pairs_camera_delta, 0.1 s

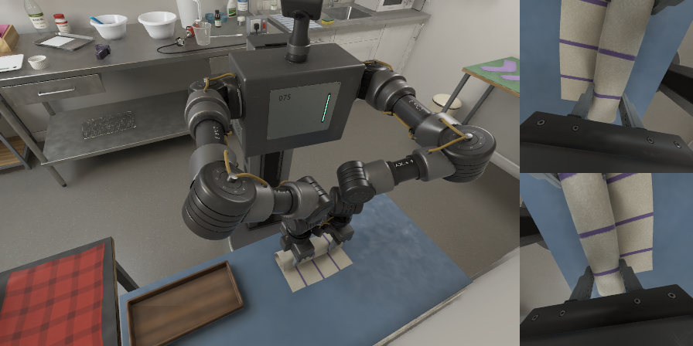R 99 251 779, -3 69 72, 40 67 -62, 44. L 219 215 818, -3 69 73, -40 -67 62, 44. Base. Camera 772, 3 -69 -73

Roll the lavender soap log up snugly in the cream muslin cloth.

R: position x=+0 y=+0 z=+0 rotation rx=+0.3 ry=+0.1 rz=-0.1 grip=-10 | L: position x=+0 y=+0 z=+0 rotation rx=+0.3 ry=-0.1 rz=+0.1 grip=-10
